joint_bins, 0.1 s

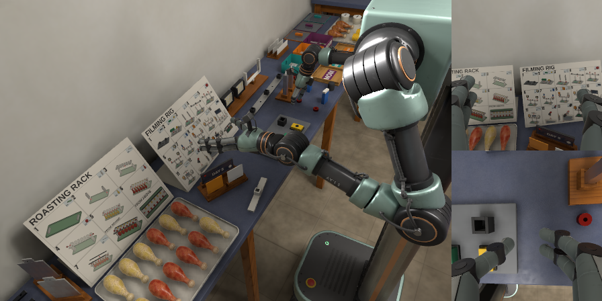R joints -5 25 93 27 -74 92, 449 -367 101, 24 5 -97, -2 -100 -5, 32, tips 0 -25 145, 12 24 147, -12 24 147. L joints -36 10 139 0 -23 92, 453 237 383, 98 -7 -18, -10 -99 -11, 126, tips 0 75 145, 12 -74 147, -12 -74 147. Torso joints 930. Base. Camera 16 807 1000, 43 -58 -69, -85 -51 -11

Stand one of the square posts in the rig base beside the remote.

126 141 127 143 142 127 67 128 128 128 128 128 127 128 128 127 128 128 128 128 128 128 255 128 128 128 128 128 128 128 128 128 128 128 128 128
